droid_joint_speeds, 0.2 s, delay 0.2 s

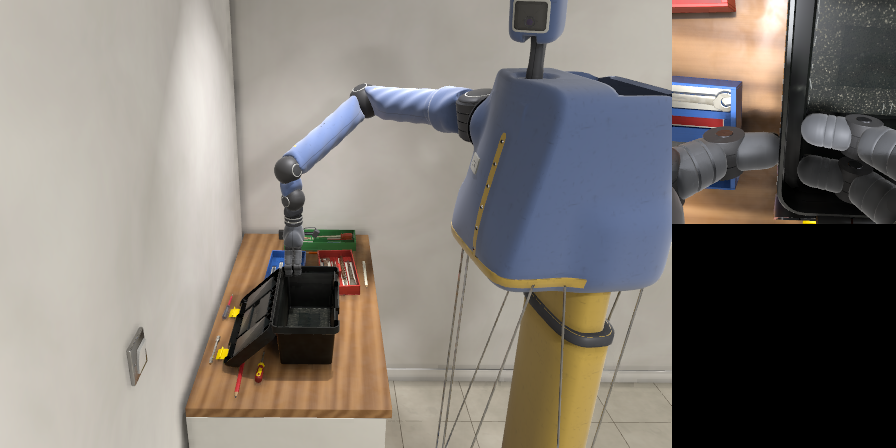R joints 79 69 -105 112 -67 -13 49, 586 -477 129, 0 1 -100, 14 99 1, 10, tips 0 -12 157, 15 20 160, -15 20 160. Torso joints 903. Base. Camera 718 1294 1061, -14 -91 -39, -99 15 1

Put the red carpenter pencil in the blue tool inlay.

[-0.01, 0.05, 0.01, -0.02, 0.01, 0.01, -0.08, 1.00, 0.000, -0.044, 0.028, 0.000, 0.041, 0.021, 0.000, 0.049, 0.021, 0.000, 0.000, 0.000, 0.00]
